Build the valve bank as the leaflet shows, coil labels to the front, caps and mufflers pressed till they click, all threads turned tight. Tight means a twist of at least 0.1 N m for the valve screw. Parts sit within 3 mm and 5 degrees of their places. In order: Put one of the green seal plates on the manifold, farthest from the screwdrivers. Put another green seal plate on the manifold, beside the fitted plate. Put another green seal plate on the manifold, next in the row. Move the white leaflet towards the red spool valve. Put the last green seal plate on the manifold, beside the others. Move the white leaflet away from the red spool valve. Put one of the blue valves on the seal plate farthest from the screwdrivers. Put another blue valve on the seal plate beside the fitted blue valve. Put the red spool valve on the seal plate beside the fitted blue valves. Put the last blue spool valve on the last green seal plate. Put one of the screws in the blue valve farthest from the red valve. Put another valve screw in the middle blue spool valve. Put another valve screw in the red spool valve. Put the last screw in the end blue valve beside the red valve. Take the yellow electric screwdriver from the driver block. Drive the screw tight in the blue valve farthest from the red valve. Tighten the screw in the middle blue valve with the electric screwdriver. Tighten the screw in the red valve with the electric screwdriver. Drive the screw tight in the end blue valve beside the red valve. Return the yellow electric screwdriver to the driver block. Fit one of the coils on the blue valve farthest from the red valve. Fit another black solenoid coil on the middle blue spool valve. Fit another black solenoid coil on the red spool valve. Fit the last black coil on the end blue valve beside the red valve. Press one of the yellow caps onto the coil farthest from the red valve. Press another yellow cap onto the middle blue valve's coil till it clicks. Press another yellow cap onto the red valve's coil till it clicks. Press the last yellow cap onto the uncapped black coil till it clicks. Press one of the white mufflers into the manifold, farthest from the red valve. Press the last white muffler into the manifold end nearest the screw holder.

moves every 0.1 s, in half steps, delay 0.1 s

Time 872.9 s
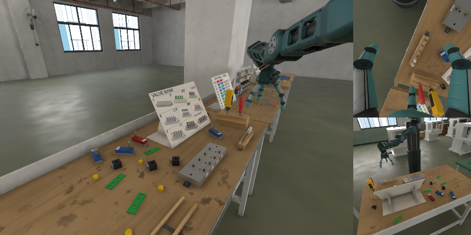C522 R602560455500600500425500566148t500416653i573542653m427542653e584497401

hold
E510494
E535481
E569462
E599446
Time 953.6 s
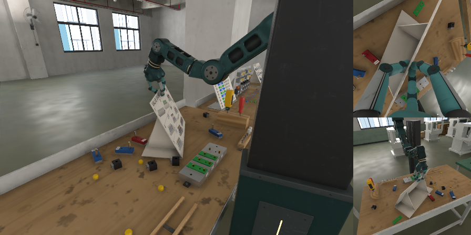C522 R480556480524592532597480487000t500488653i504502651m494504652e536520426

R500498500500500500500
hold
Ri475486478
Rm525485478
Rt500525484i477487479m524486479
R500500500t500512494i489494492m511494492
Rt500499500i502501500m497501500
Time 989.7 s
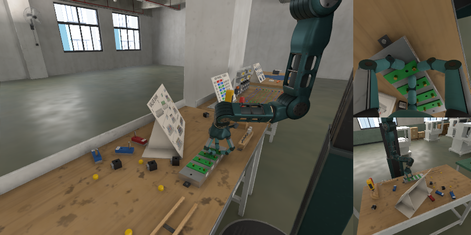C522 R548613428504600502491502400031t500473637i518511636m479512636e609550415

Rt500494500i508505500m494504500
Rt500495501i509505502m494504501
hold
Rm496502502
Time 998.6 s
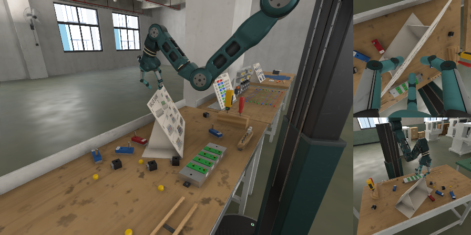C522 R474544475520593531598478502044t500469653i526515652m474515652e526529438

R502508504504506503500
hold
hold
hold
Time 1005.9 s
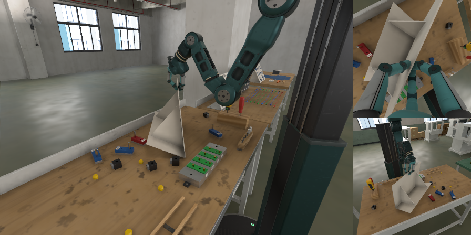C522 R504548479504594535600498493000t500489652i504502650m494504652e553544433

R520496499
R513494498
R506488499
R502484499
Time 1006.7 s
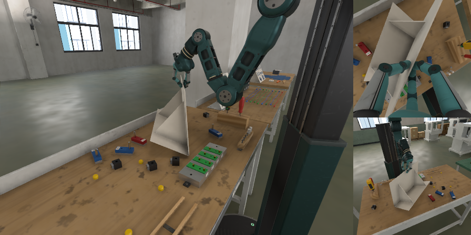C522 R509545478502594535600500493000t500489652i504502650m494504652e555545434

hold
R503498501499502503500
R504498503499506503500
R505500506498512501500
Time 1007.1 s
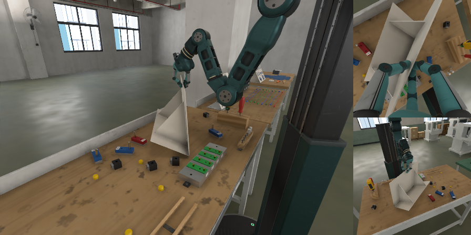C522 R509545479502594534600501493000t500489652i504502650m494504652e555545434

R509498509500516500500
R513498513500522500500
R515498517500528500500
R517498520500532500500
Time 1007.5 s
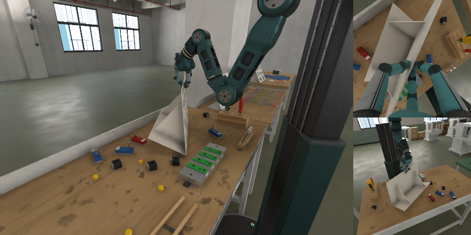C522 R511545481506594533598501481000t500489652i504502650m494504652e554544435

R517498520503534501500
R520498521503536501500
R520498521500536500500
R521498523500536500500
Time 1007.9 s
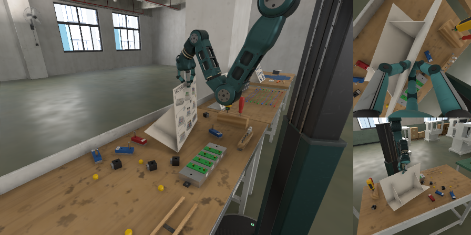C522 R515545485514594531590501457000t500489652i504502650m494504652e553544435

R520498521500534500500
R519498520502532499500
R518498518502530499500
R516498514500524500500
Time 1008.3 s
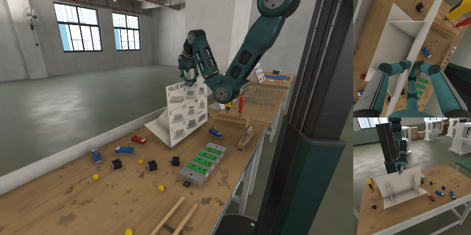C522 R519545490521594526576501435000t500489652i504502650m494504652e551543438

R513498512500518500500
R508498507502514499500
R504496504502508499500
R500498500
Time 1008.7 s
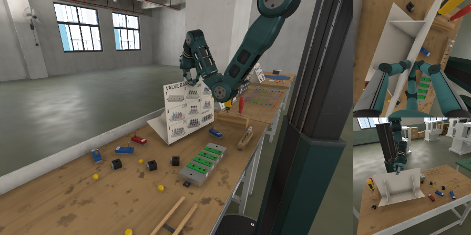C522 R522545492526594523566500424000t500489652i504502650m494504652e551542439

hold
R499506498501500502500
R499510498
R502512499
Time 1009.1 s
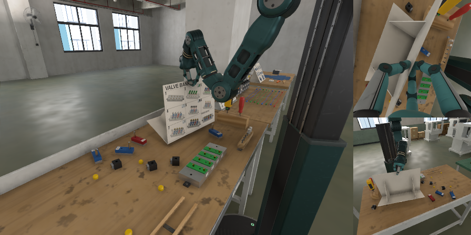C522 R522545493526594523565501424000t500489652i504502650m494504652e551542439

R500510500500500500500
R498508501
R495504503
R489502510499500498500
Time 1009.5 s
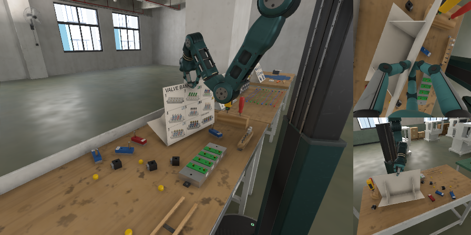C522 R522548493526594522564500423000t500489652i504502650m494504652e552543438

R485500514497500499500
R480500519496500497500
R476500523496500497500
R473504527496500497500
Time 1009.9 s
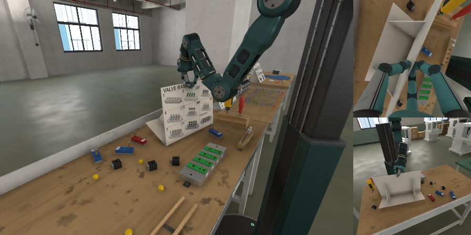C522 R519549496527594520564498423000t500489652i504502650m494504652e549541440

R472506530496498497500
R469506531496498496500
R468510534496498496500
R466512535494498496500
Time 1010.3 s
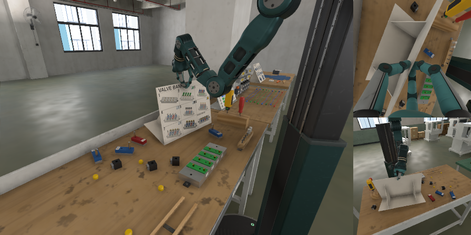C522 R513550502530594517565493424000t500489652i504502650m494504652e544537445

R466514535494498496500
R468516534496498496500
R469518531496498497500
R471518531497498499500
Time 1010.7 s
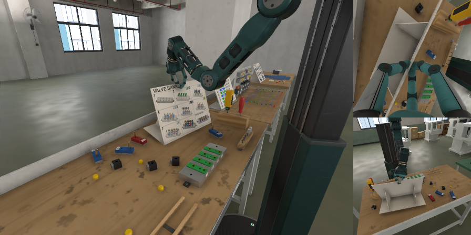C522 R506553509534593513565486425000t500488652i504502650m494504652e539532451

R473516527497498499500
R478514522497498499500
R482510518
R487508513500500500500
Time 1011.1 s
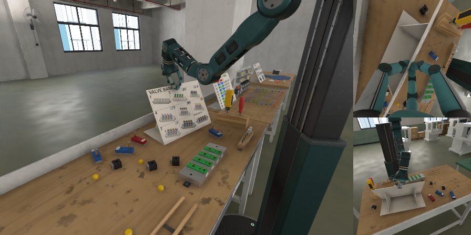C522 R500556515537593510566482427000t500487652i504502650m494504652e535526456

R491504509i477487481
R496502504504500503500
hold
hold
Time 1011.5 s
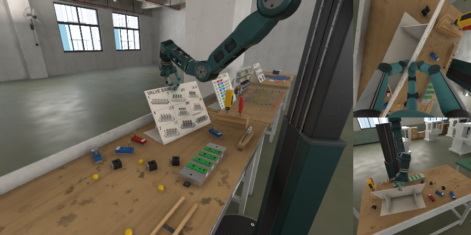C522 R498557517537592509566481427000t500487653i503502650m494504652e533524457

R500502500500500500500t500513493i488493491m515491490
Rt500501500i499500500m501500500
Rt500499500i501500500m499500500
Rt500499500i501500500m499501500
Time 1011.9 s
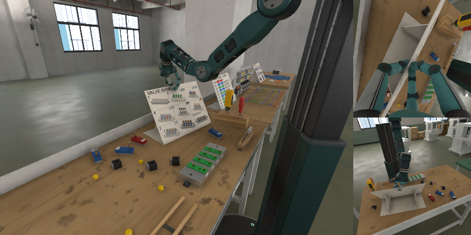C522 R498557517537592509566481428001t500486653i504502650m493504652e533524457

R500500500t500498499i501501499m499501499
Rt500498499i502501499m499501499
Rt500492500i510505501m491505500
Rt500491500i512507502m489506500
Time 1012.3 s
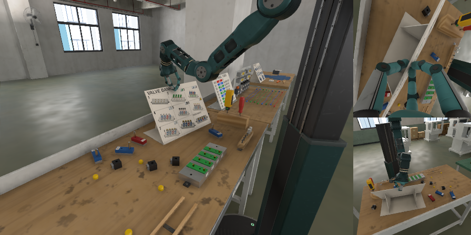C522 R498557517537592510566481427006t500483652i506504650m491505652e533524457

Rt500495500i511506502
Ri507504501
Ri504502501
hold
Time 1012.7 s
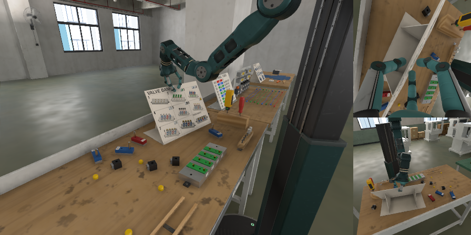C522 R498557517537592510566481427028t500476653i518510652m481511652e533524457

R497494499
R492484497500498500500
R489474496
R489472496500496500500
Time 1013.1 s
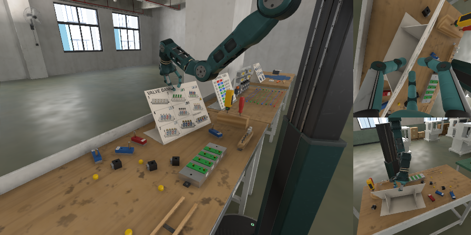C522 R497555517537592510567481428030t500476653i520511652m480512652e533524457

R489472496
R489472496500496500500
R487472497
R489472496500498500500
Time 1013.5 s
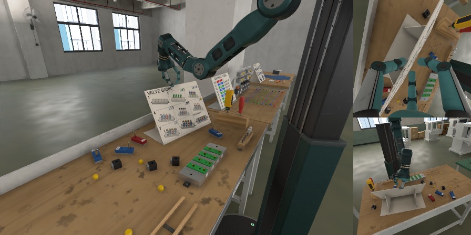C522 R494549516536592511569482430030t500476653i520511652m480512652e530521458

R490474498500496500500
R490472498
R492478497500498500500
R495490498
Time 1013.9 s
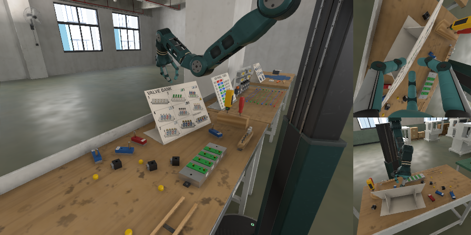C522 R492543516536592512570482431030t500476653i520511652m480512652e528519459

hold
hold
hold
R491484496494486501500t500495500i505503500m495503500
R478470488486468503500t500489500i510506500m490506500
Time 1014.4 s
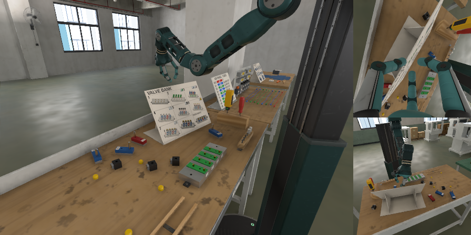C522 R492543516536592512570482431030t500476653i520511652m480512652e527518459

R462470479477444507500t500488500i511506500m489506500
R450478472469422509500
R442484469468410512500
R439492468469408514500
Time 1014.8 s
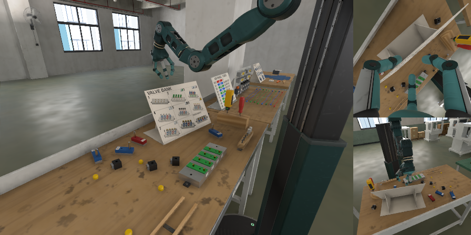C522 R484537511528595510591476467054t500464653i530517652m470518652e526513463

R438498466473406514500
R438504466477406516500
R438512466480406519500
R441518467482408518500
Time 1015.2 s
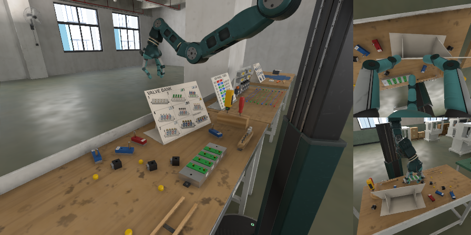C522 R470537504513599506592485537057t500463653i532518652m468518652e523505467

R453526474488428515500
R469530482493452513500
R487520491496476506500
R496506497499492503500
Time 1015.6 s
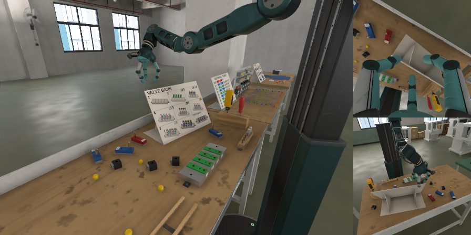C522 R460542499501600500560499580057t500463653i532518652m468518652e519495469

R500500500
hold
B500500499
B503500491
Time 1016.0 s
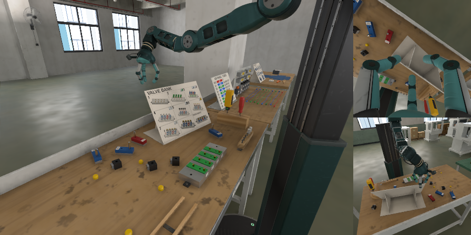C522 R460543498500600500557500582057t500463653i532518652m468518652e518494469

B509500476
R499500503 B516499460
R498502505 B521499446
B525499437
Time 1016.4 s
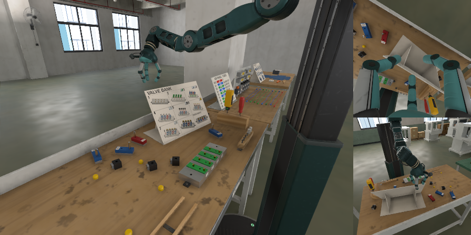C522 R463542507500600500562500578057t500463653i532518652m468518652e519494475

B527498432
B527498431
R503498500 B525498436
R503498500 B521499446
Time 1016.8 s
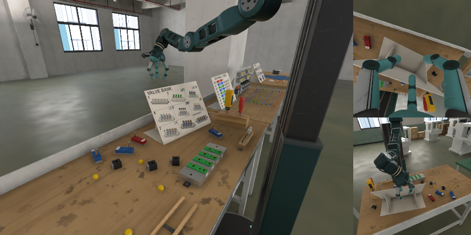C522 R473543537500600500577500564057t500463653i532518652m468518652e522494493

B516499457
R500498497 B511499471
R500498494 B505500487
R498498493
